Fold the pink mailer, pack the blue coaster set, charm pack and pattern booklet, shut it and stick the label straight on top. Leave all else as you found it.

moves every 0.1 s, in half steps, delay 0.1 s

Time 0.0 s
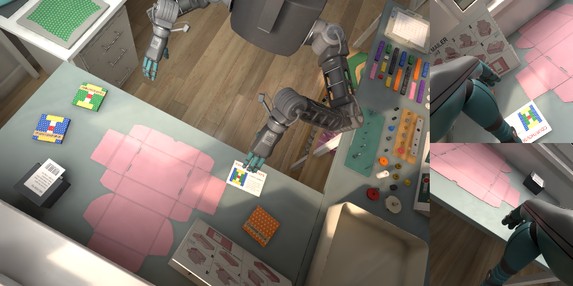C569 R474726412500600501455501411096t515488623i521606624m504606625r487607622e468741496 L560704316500600501546499589096t515512623i521394624m504394625r487393622e650699351

hold
R500496500 L500496500
R500486500e500486500 L500486500e500486500
R500472500e500470502 L500472500e500470500
R500460500e500460500 L500458500e500460500
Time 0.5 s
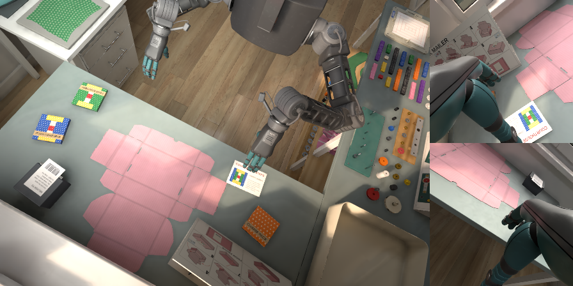C569 R474723413500600501455501411096t515488623i521606624m504606625r487607622e467740495 L560701316500600501546499589096t515512623i521394624m504394625r487393622e650698351

R500450500e495456495 L500450500e498456498
R500450500e495454493 L500450500e496456499
R500456498e497458496 L500456500e498458500
R500462500e500460500 L500462500e500460500
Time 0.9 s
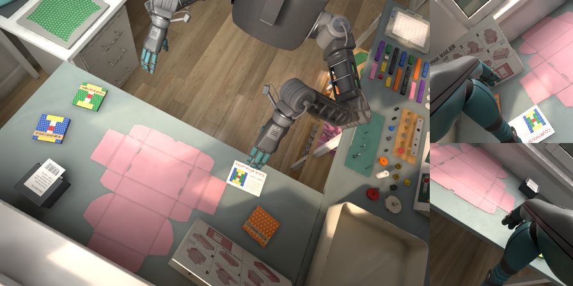C569 R474713412500600501455501411096t515488623i521606624m504606625r487607622e467730494 L560691316500600501546499589096t515512623i521394624m504394625r487393622e650689351

R500464500e502462502 L500464500e500462500
R500460500e502460500 L500460500e500460500
R500460500e502460502 L498460500e500458500
R500460500e500458502 L500460500e500458500
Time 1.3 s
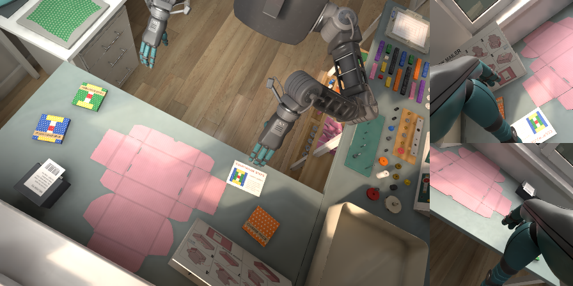C569 R474704412500600501455501411096t515488623i521606624m504606625r487607622e467721494 L560682316500600501546499589096t515512623i521394624m504394625r487393622e650680351

R500458500e500458500 L500460500e500460500
R500458500e500458500 L500458500e500458500
R500462500e502460502 L500460500e502460500
R500472500e505466509 L500470500e504464501
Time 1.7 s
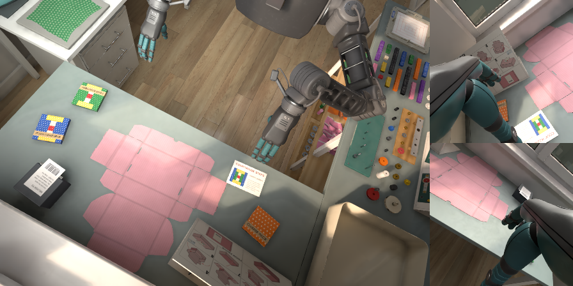C569 R474695412500600501455501411096t515488623i521606624m504606625r487607622e467712494 L559673316500600501546499589096t515512623i521394624m504394625r487393622e650671351

R500484500e505478507 L500486500e504478501
hold
hold
hold
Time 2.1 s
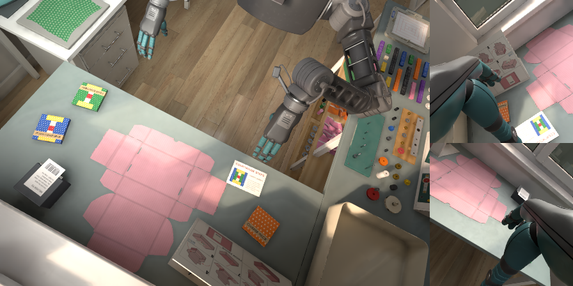C569 R474693412500600501455501411096t515488623i521606624m504606625r487607622e468707496 L560671316500600501546499589096t515512623i521394624m504394625r487393622e650666351

hold
hold
B504500498
B514500493
B527500485
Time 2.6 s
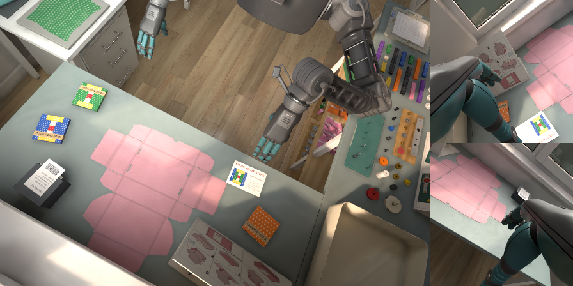C569 R474693413500600501454501411096t515488623i521606624m504606625r487607622e467707495 L559671316500600501546499589096t515512623i521394624m504394625r487393622e650666351

B540500478
B550501473
B557503470
B561504468
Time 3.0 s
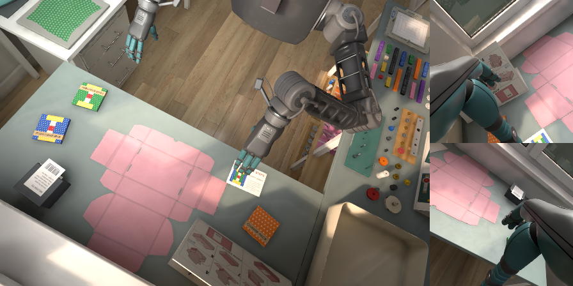C569 R463693406500600501449501414096t515488623i521606624m504606625r487607622e462707489 L543671304500600501551499586096t515512623i521394624m504394625r487393622e635666333

B561505467
B558506469
B551507472
B542507477
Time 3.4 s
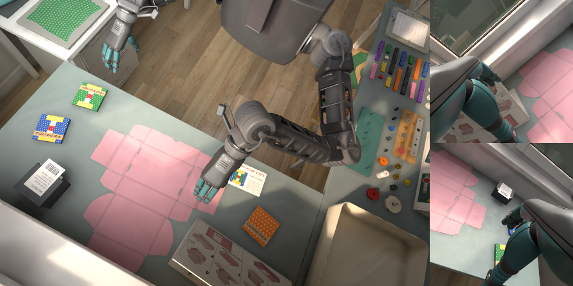C569 R447692393500600500441501419096t515488623i521606624m504606625r487607622e454707477 L516671285500600501559499580096t515512623i521394624m504394625r487393622e611666305

B530505483
B517503490
hold
hold
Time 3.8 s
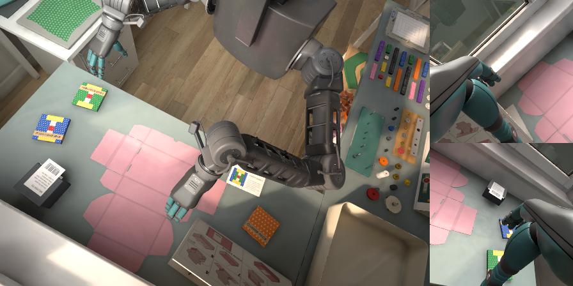C569 R438692387500600501437501423096t515488623i521606624m504606625r487607622e450707470 L501670275500600501564499577096t515512623i521394624m504394625r487393622e598666290

hold
hold
hold
hold
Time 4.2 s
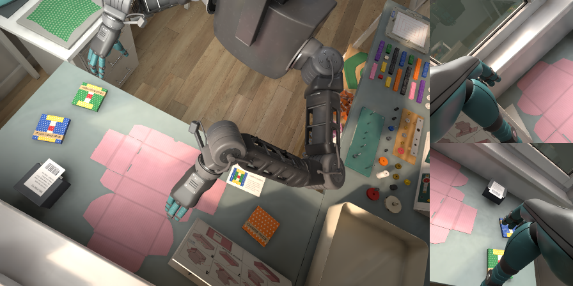C569 R439692388501600501437501423096t515488623i521606624m504606625r487607622e450707470 L502671276500600501564499577096t515512623i521394624m504394625r487393622e598666291

hold
hold
R496514458500496500500t500509501i500491501m500491500r500491500e476470499 L499530496500498500500t500491501i500509501m500509500r500510500
R492532416502494500500t500512501i500488501m500488500r500488500e456448488 L499560494502494500500t500489501i500512501m500512500r500512500
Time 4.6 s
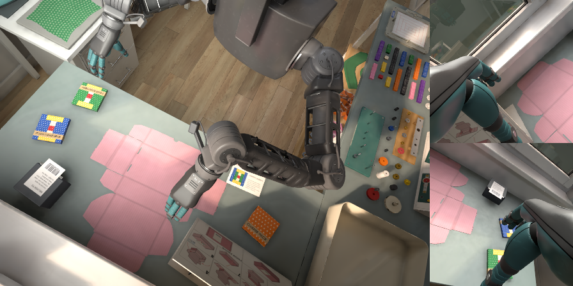C569 R439692388501600501437501423096t515488623i521606624m504606625r487607622e450707470 L502671276500600501564499577096t515512623i521394624m504394625r487393622e598666290

R488538403502494498500t500514501i500487500m500488500r500488500e464468459 L499574492504492497500t500486501i500513500m500512500r500512500
R490540400500494498500t500512500i500489500m500488500r500488500 L499572490502492498500t500488500i500511500m500512500r500512500
R494542398500492498500t500512500i500488500m500488500r500488500 L501574490502492500500t500488500i500512500m500512500r500512500
R492542398502492500500t500511500i500494500m500488500r500488500 L501574492502494500500t500489500i500506500m500512500r500511500
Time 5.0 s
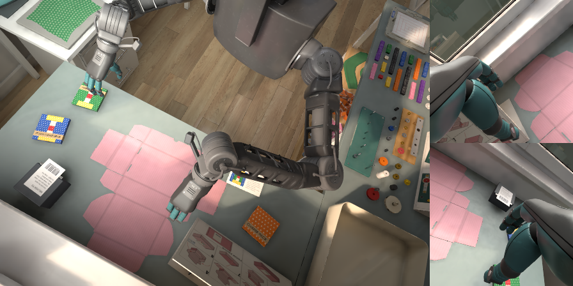C569 R437700369502600503440503420072t515504625i521590625m504591625r488591622e443701462 L502685274502600502560497580072t515497625i521410625m504409625r488409622e600672291

R490542400502494500500t500504500i500495500m500495500r500495500 L499574492502494500500t500495500i500505500m500505500r500505500
R492542400500494500500t500503500i500496500m500496500r500497500 L499574490502492498500t500497500i500504500m500504500r500504500
R492544400500492500500t500506500i500495500 L501574490502492498500t500497500m500501500r500502500
R492546400500492498500t500502500i500498500 L501574490502494500500t500487498i500508499m500505499e509522507
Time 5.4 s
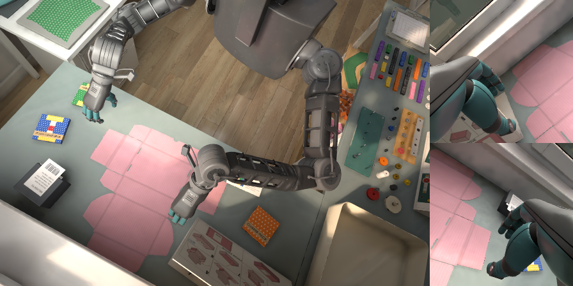C569 R435710347502600505444505417053t515513625i521581625m504581625r488581622e444704445 L502701272503600504555495583053t515487625i521419625m504419625r488419622e602679293

R492546400500492498500t500509499i500494499m500496499r500499500 L499574490502494500500t500497500i500503500m500502500e507520507
R492546400500494500500t500498500i500501500m500499500 L498574488502492500500t500503500i500498500m500499500
R490548402500494500500m500501500 L498574488502492500500
R490552402500492500500 L501574490502494500500m500499500
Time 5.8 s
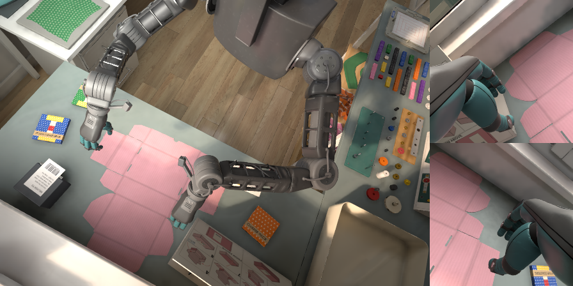C569 R433720326504600507449508414043t515519624i521576625m504577625r488580622e447704428 L502717270503600506551493586045t515482624i521423625m504422625r488420622e603684295

R490554404500492500500 L500572488502494500500
R489560409500492500500 L500574484502492498500
R487570421500494500500 L498574484502492498500
R487576437500494500500 L498570484502494500500
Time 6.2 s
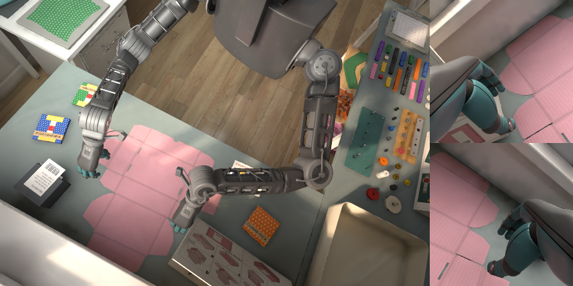C569 R431732306504600508454509412050t515514625i521579625m504579625r488580622e453700411 L502734267504600508546491588050t515486624i521421625m504421625r488420622e602690297

R488566459500492500500 L498554484502494500500e489510506
R489546479500494500500 L496534486502494500500
R491524493500496500500 L495516493500496500500
R496508499
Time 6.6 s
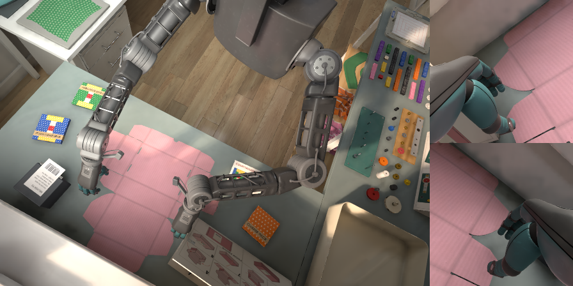C569 R428745297505599510458511410050t515514625i521579625m504579625r488580622e458697401 L501746264504599510541489590050t515486624i521421625m504421625r488420622e600692299

hold
hold
hold
hold
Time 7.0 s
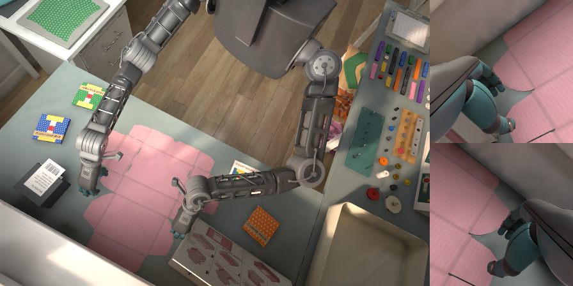C569 R427746297504599510459511409050t515514624i521579625m504579625r488580622e459697401 L501746264504599510541490591050t515486624i521421625m504421625r488420622e599693299

R507522503 L499522506
R511544507 L499542510
R509548507 L501544510
R503534504 L498532502
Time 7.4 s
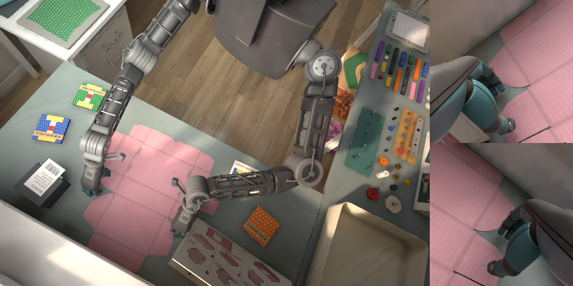C569 R429752298505599510459511409050t515514625i521579625m504579625r488580622e460699402 L501752265504599510541489591050t515486624i521421625m504421625r488420622e599695300

R500520498 L498522498
R500516500 L498514500
L503514504
Ri500505501 L503514506i501496501m500498501
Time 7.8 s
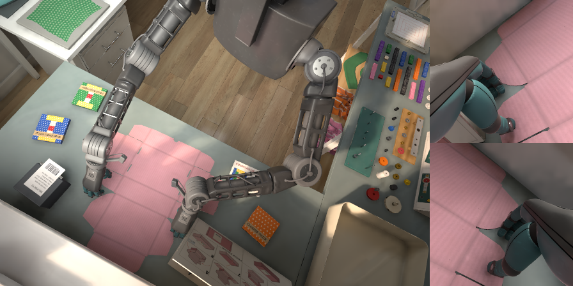C569 R428755297504600508459509409047t515514625i521575625m504578625r488580622e461700402 L500755264504600509541491591047t515486624i520424624m504423625r488420622e599696301

Rm500502501 Li501495501m500497501
Ri500506501 Li501494501
Ri501507501m500503501 Li501493501m500496501
Ri501508501
Ri501509501 Li501492501m500495501
R506508513i501510501m500503501 L506508513i502491501
R509504523 L507504521
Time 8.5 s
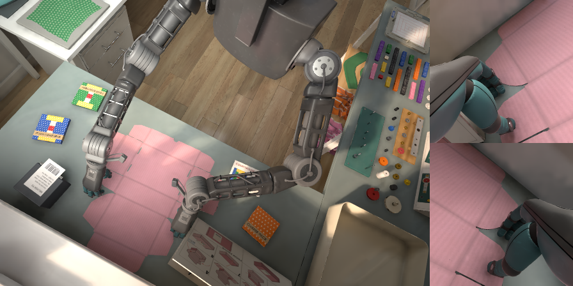C569 R428755297504600508459509409048t515514625i521576625m504578625r488580622e461700402 L500755264503600508541491591047t515486624i520424625m504422625r488420622e599696301

R507504535504504499500i500508500 L500504526504504497500i502493501m499497501
R501506548504508499500 L488506530504508497500i501497501m499500501
R494506570502514500500i500498500m500499500 L475506538502514498500i500500501m500501501
R490506588502518500500i500496500m500498500 L466506545502518500500i500503500
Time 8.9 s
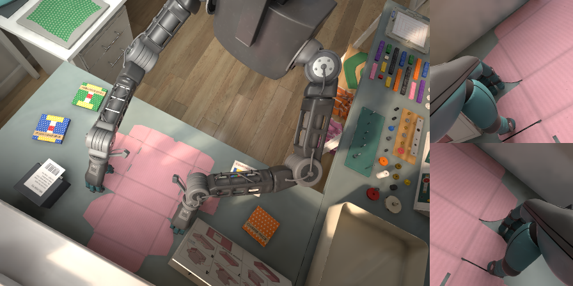C569 R430755303504600509457509410055t515514625i522587626m504581626r488580622e459704409 L500754268504600509543490590055t515486624i522414626m503417626r488420622e599697301

R491506594504520499500i500494500 L465508549502520500500i500504500m501502500e480500503
R493506592504518497500i499493500 L469508551502520498500i500505500
R497504589502518498500i499493500e484518583 L471506551504518497500i500504500m500502500
R499504591502516500500i499495500 L471506553504518499500i500504499
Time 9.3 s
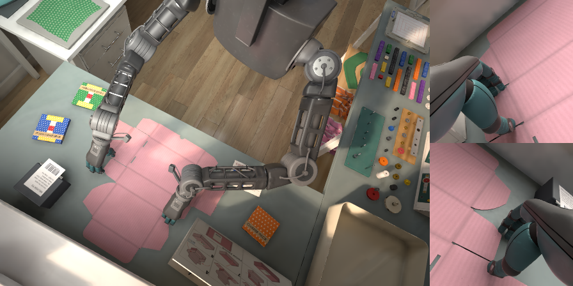C569 R428755320505600508445509417052t515514625i522583626m504579626r488580622e455712427 L493754277505600507555491583053t515486624i521417626m504419626r488420622e595697302

R500504587504516499500i500496499m499499499 L475508554502518500500i500504499m500502499
R503504580504516497500 L479506553502516498500
R505504578502514500500i500499500 L483506551502514498500
R507504576502512500500 L485506553502512500500
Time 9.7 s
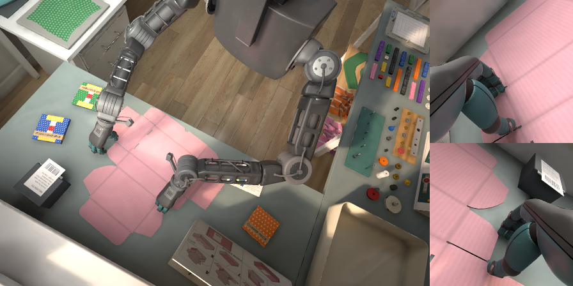C569 R428755338507600507435510424049t515514625i521578625m504578625r488580622e453714443 L487755287506600507564490576050t515486624i521422625m504421625r488420622e592698303

R510504573502510500500m501501501 L489506554502512500500
R512504569502510500500 L493504551502512498500
R514504567502508498500i500499500 L497506551502510498500e496502503
R515504561502506498500i500500501 L501506550502508500500i501500500e500502502
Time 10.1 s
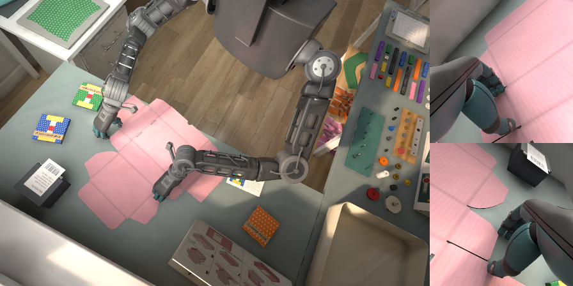C569 R430755353506600506429509430050t515514625i521578625m504579625r488580622e454715458 L485754297507600507570490570050t515486624i521422625m504421625r488420622e591700304

R515504548i500501500 L506506542i501499501m500499500
R515504534504502499500 L508506531
R509504519m499500500 L509506519
hold
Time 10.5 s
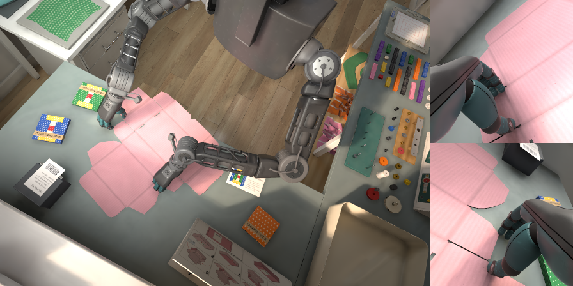C569 R433755363507600507427509432050t515514625i521580625m504579626r488580622e455713468 L485754305506600507573491568051t515486624i521420626m504420625r488420622e591701305

Li501501500m500501500
hold
R500500502t500494500i500506500m500506500r500506500 L503500506502504498500t500506500i501495500m500495501r500493500
R496482499503500495500t500493500i500508500m500509500r500507500 L500464514500514502500t500510500i501490499m500490500r500490500
R489458493505500493500i500509500m500509499 L495428525497522508500i501489499m500490500
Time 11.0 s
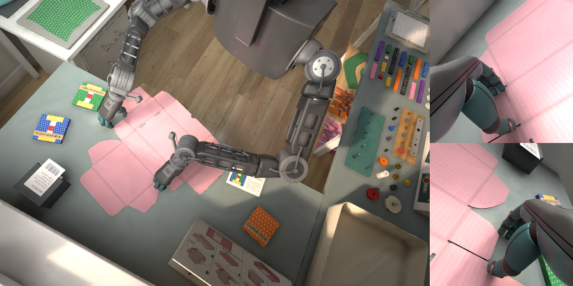C569 R433755364507599507427510432052t515513625i521580625m504580625r488581622e455713468 L485754306507600507573490567053t515487624i521419626m504419625r488419622e591701305

R477452479505500493500i500503500m500503500 L497432549496526513500i499494500m500495500
R469462470507500493500i500499500m500499500 L501460581496528513500i499500500m500499500e516498496
R467474466507500493500 L508484602495530511500m500501500e512506502
R464480461507500493500 L509490608496530513500e509512507
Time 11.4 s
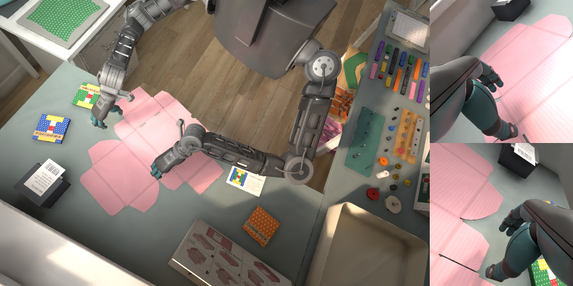C569 R429746360512599511428517433065t515507625i521587625m504588625r488587622e451711461 L485742317500600503585498553071t515496624i521409625m504409626r488410622e595698303

R463484455507500493500 L509494608498528512500e505516509
R461488453505500493500 L511496607497528510500
R463492453505500493500 L511494609498528512500
R463494453505500493500 L512496611498528512500
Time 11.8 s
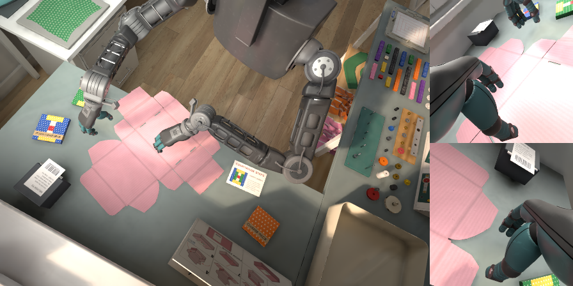C569 R421743351518597516429524434064t515507625i521586625m504587625r488587622e448709446 L487740340491600501594508533070t515496624i521411625m504410625r488410622e596702305

R465500450505500493500 L511498609496528513500
R467506450505500493500 L507502608496528513500e480520519
R469516452505500495500 L503514609498528512500
R474528457505500495500 L501526605497530510500
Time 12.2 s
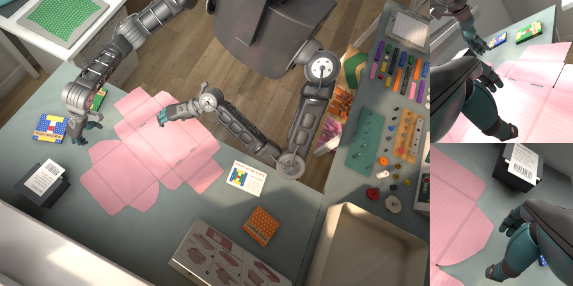C569 R413743341523595521431531435064t515507625i521586625m504587625r488587622e447705431 L489740364482598501598518512070t515496624i521411625m504410625r488410622e593707309

R484542474507500493500 L500540601495530511500
R492548489505500495500 L499544589496526513500
R498532498502500498500 L500528557499516508500
L501510518
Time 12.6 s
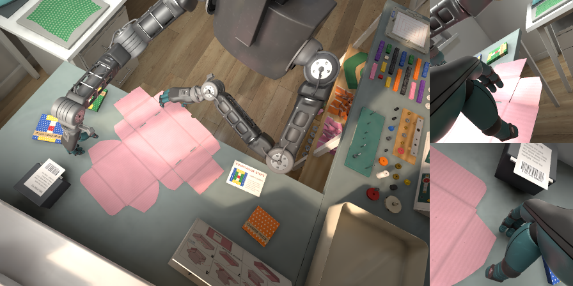C569 R409750335528593526432538437064t515507625i521586625m504587625r488587622e449702421 L489747386474596503596527490070t515496624i521411625m504410625r488410622e589714316

R500500498
hold
R502500498 L496500503
R505494479 L483504506e480496503
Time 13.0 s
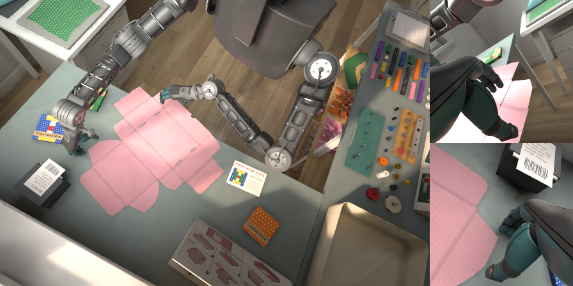C569 R409752334528593525432538437064t515507625i521586625m504587625r488587622e449702421 L489748388473596504595528488070t515496624i521411625m504410625r488410622e589714317

R508490458 L467510509
R513494448 L465516509
R519502451 L473524510
R518504471 L487526506
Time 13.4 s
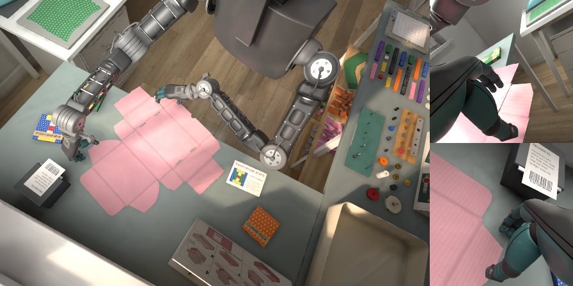C569 R411751327528593525432538437064t515507625i521586625m504587625r488587622e451699413 L483750390473596504595528488070t515496624i521411625m504410625r488410622e584715319

L494526501
R508500511 L496522499
R517500520 L497518496
R524500525 Lt500498501
